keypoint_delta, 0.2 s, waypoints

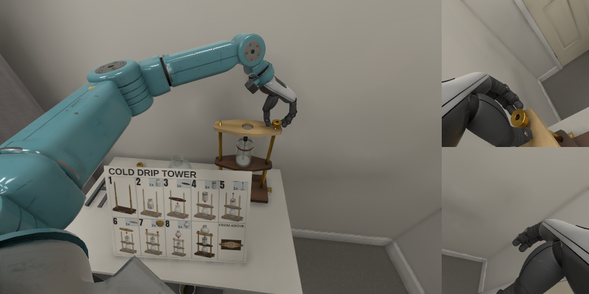R 706 255 107, 0 100 0, 55 0 84, 86, tips 15 -4 124, 24 97 126, 6 97 125. L 165 309 454, 0 100 0, -100 0 -9, 31, tips 15 -25 124, 23 -71 126, 7 -71 126. Base. Head 33 42. Camera 652, 0 67 74, 100 0 0

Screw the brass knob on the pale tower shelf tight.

R500500500498500496502500504t500499500i500501500m500500500 L501500500505500489491500511t500501500i500500500m500500499 B500500500 E499500
